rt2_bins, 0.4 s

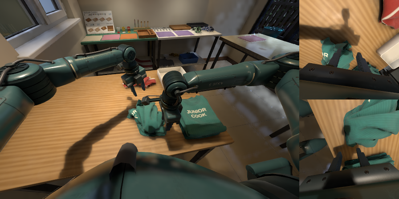R 340 -125 905, 0 0 -100, 100 0 0, 45. L 546 -34 920, 0 -18 -98, 49 -86 15, 47. Base. Head -10 46. Camera 108 -14 1306, 68 -12 -72, -17 -99 0

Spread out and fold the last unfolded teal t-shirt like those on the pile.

0 128 127 123 128 128 128 152 128 129 126 130 134 170 153 128 128 128 128 128
